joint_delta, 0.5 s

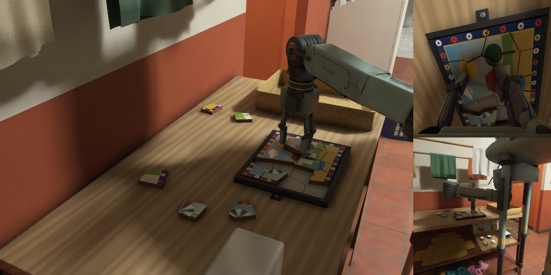R joints -74 97 78 132 77 94 60, 569 43 49, 0 0 -100, -87 48 0, 53. Torso joints 554. Base. Camera 647 1018 560, 14 -87 -47, -99 -16 0

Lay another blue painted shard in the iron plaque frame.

R498493514505515493500494 B500500500
